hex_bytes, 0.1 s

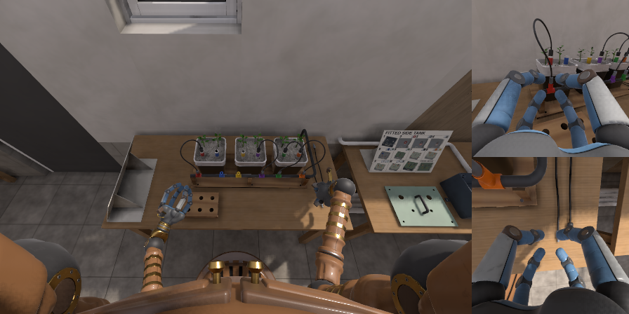R 468 1010 397, 10 96 26, 69 12 -72, 41, tips 0 -30 179, 30 0 179, 0 31 179, -30 0 179. L -266 925 401, 35 -8 93, 60 -74 -29, 36, tips 0 28 179, 28 0 179, 0 -28 179, -28 0 179. Base. Head 0 57. Camera 1116, 0 84 54, 100 0 0

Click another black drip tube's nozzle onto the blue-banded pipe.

8C28588727D776F7E5CA5800800800800800800800800800800800800800800800800800800D0E800800800800800800800800800800800800800800800800800
